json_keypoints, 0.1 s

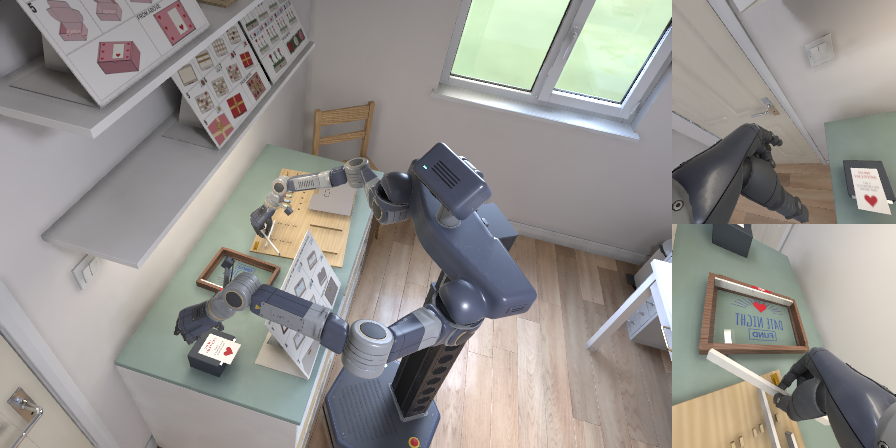R 433 -557 82, -13 -5 -99, 95 28 -13, 0, tips 15 39 124, 16 55 125, 7 45 63, -10 42 56, -22 42 51. L 692 42 404, 1 -14 -99, -100 8 -2, 64, tips 15 7 125, 15 -101 125, 6 -44 74, -9 -40 66, -21 -40 60. Base. Camera 611 697 1422, -25 -66 -70, -96 27 9
{"right": {"points": [448.7, -551.7, 201.0, 423.9, -560.0, 83.5, 443.0, -554.4, 80.8], "thumb": [15.3, 39.1, 124.2], "index": [16.4, 55.3, 125.2], "middle": [6.5, 44.9, 62.7], "ring": [-10.4, 42.4, 55.9], "little": [-22.0, 42.0, 51.2]}, "left": {"points": [691.4, 59.0, 522.4, 650.1, 45.6, 402.9, 733.9, 39.2, 404.3], "thumb": [15.0, 6.9, 124.6], "index": [15.2, -100.7, 125.3], "middle": [6.3, -43.6, 74.3], "ring": [-9.5, -40.3, 66.5], "little": [-21.2, -39.5, 59.6]}, "base": [0.0, 0.0, 0.000]}

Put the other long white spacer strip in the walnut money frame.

{"right": {"points": [484.4, -511.0, 198.2, 458.1, -524.6, 81.4, 476.3, -516.3, 78.2], "thumb": [16.2, 47.1, 121.2], "index": [18.0, 46.8, 122.1], "middle": [6.5, 44.9, 62.5], "ring": [-10.6, 42.7, 55.6], "little": [-21.6, 42.0, 51.2]}, "left": {"points": [691.3, 59.0, 522.0, 650.3, 45.5, 402.5, 733.6, 39.1, 403.9], "thumb": [15.7, 6.9, 124.3], "index": [15.2, -100.7, 125.5], "middle": [6.3, -43.7, 74.6], "little": [-21.1, -39.6, 59.7]}}
